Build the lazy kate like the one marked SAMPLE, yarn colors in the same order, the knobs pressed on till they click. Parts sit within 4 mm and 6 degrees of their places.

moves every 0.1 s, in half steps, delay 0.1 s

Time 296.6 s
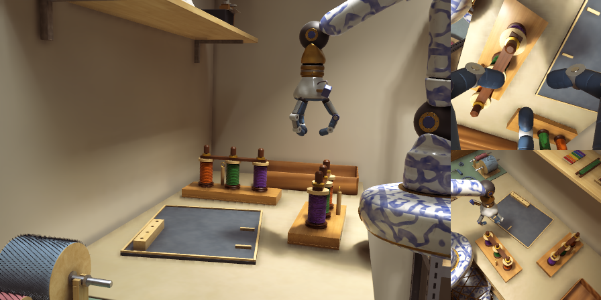C508 R556532546501600500404501528049t500467633i528516634m472517634e625435519

hold
hold
hold
hold
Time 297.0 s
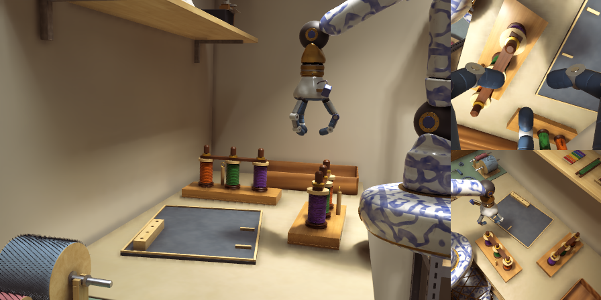C508 R556532546501600500404501528049t500467633i528516634m472517634e625435519

hold
hold
hold
hold
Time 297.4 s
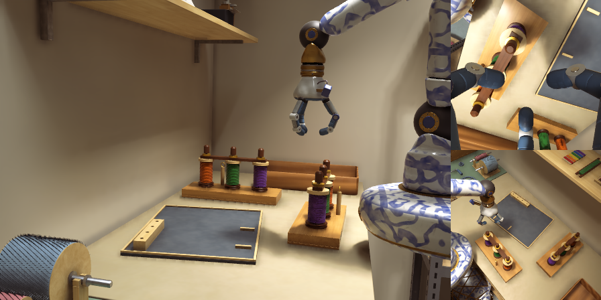C508 R556532546501600500404501528049t500467633i528516634m472517634e625435519

done
